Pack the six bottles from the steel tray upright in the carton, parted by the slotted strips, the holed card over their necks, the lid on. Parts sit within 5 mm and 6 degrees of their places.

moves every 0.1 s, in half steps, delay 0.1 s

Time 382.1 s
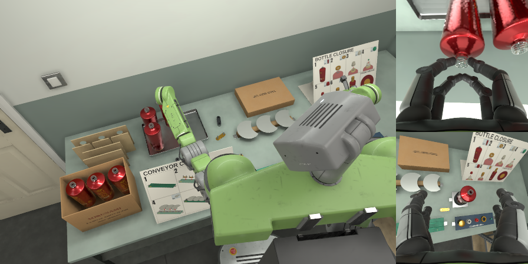C555 R648736457507575565593471523126t518426647i518574647m482574647r482426647e623729352 L446763492482574565404500473018t519517646i518482646m482496647r482506646e490731383

L499362490500498500500
L495366485500496500500
L489370478500492500500
L481376466500488500500
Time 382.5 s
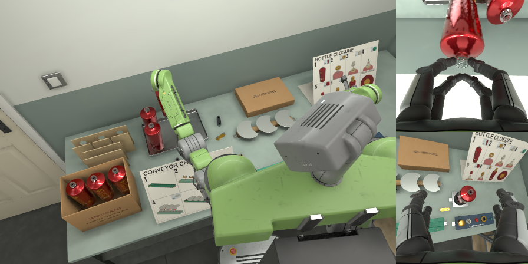C555 R648736456507575566593471523126t518426647i518574647m482574647r482426647e623729352 L445737491481574565404500472018t519517646i518482646m482496647r482506646e488722386

L472394450499482498500
L465416438499478498500
L454446423500472500500
L447468411498468501500
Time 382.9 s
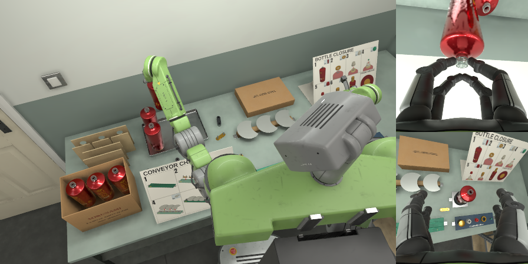C555 R648736456507575566593471523126t518426647i518574647m482574647r482426647e623729352 L439717482474574562408500461018t519517646i518482646m482496647r482506646e486713386

Re501498504 L440484401497464500500e488522474
L435490395499460498500
L434494390500458500500
L433496389500458500500
